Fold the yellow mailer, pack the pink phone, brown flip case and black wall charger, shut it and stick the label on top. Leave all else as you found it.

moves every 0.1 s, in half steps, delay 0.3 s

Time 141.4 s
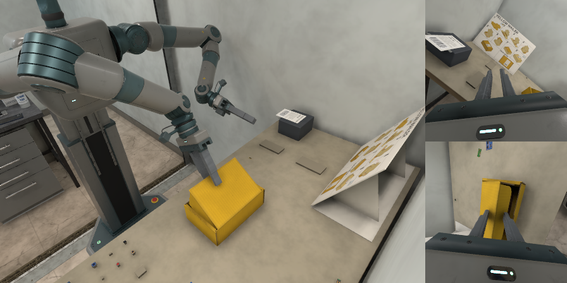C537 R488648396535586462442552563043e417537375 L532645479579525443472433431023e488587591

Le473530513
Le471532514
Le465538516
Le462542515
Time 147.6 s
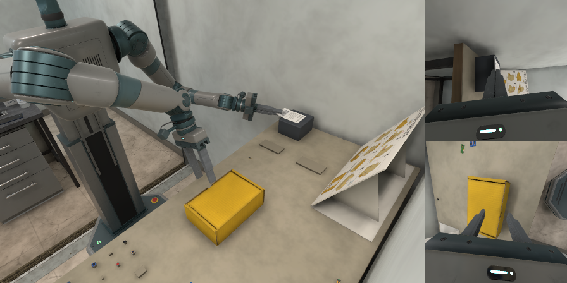C537 R482650403524593473437536569063e415542370 L569658514595514473513401495001e433650578

R508476476502492503490 L475424490
R510466465505480508500 L452406460
R510464460506468513485 L434422421e514500496
R515468457508460516500 L420452388e500536452
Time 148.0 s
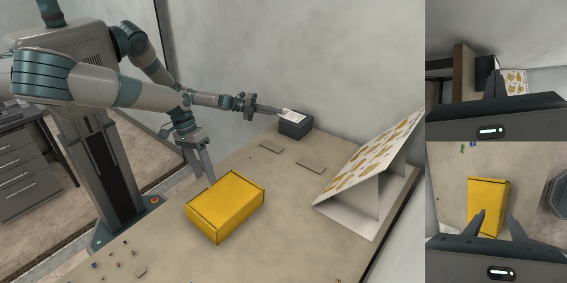C537 R482649403524593474436536568063e415541370 L569658514595514473513401495000e433650578

R519472456509456518485 L414476368e488558419
R527480456510456520500 L412488357499502498500e474570395
R529486457510456520486 L409494354499502496500e466574381
R533494459509454521500 L407496350e459570371
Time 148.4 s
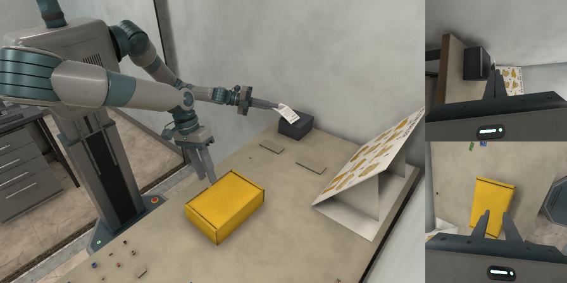C537 R484644397522595479426530560038e411539365 L561646505595516473515401495000e435648581

R534500461508454519492 L404496350499502496500e455566365
R535504463508454519500 L404496350499502496500e449558359
R537508462509454518500 L406496349e444550355
R538510463510454520500 L407496350499502496500e439540356
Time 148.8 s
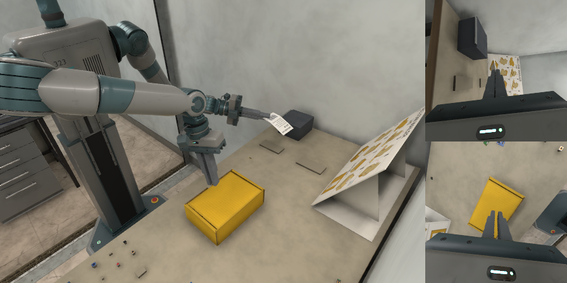C537 R489642390515598489411518541009e409543362 L547645482595515473514401495000e431659563

R535510465509456518500 L408494352e436530358
R524506477506468513500 L408496355499502496500e434520362
L410496358e433512367
R501498494 L411496360499502496500e435504375
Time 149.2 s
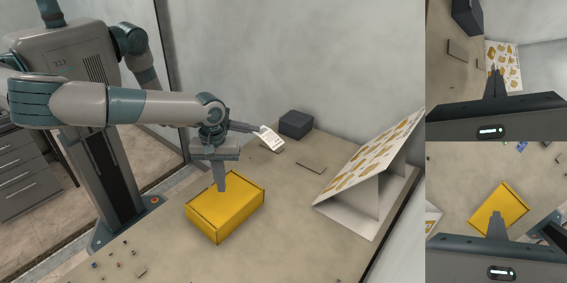C537 R495643385507600496403508521000e413551364 L535645462595513473512401495000e422668541

L413496366e438496383
R497498499 L414496372499502496500e440490393
L414500379501502497500e463490414
L413502389501502497500e487492437
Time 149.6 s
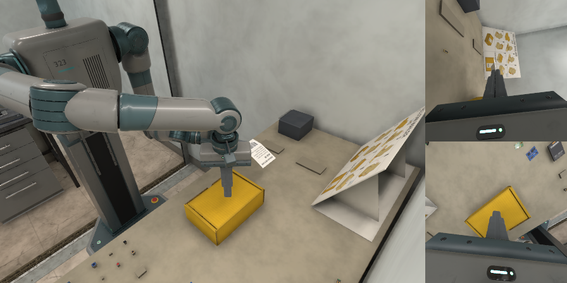C537 R499644381500600500400500505000e417556369 L519645436595511472510401495000e410671520

L414504401501502497500e515496457
L415506414501502497500e521498467
L419506424499502496500e531498470
L426508434e527498473
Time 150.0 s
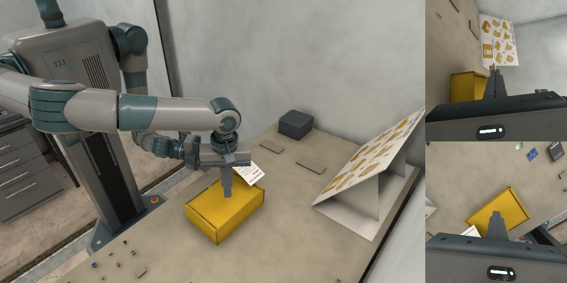C537 R499644381500600500400500505000e417556369 L506646417595509472508400495000e403669505

L432506439499502496500e524496470
L443506449e525496472
L450504456501502497500e530496476
L467502471e527496483
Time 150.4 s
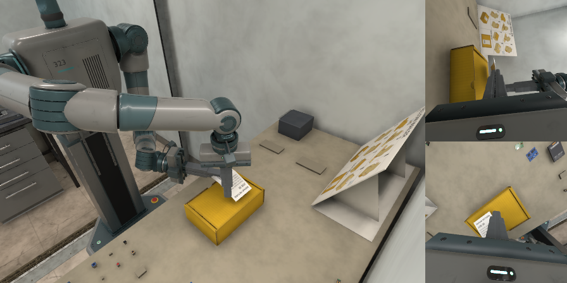C537 R499644381500600500400500505000e417556369 L493647403595508471506400495000e406669500

L481500486
hold
hold
hold
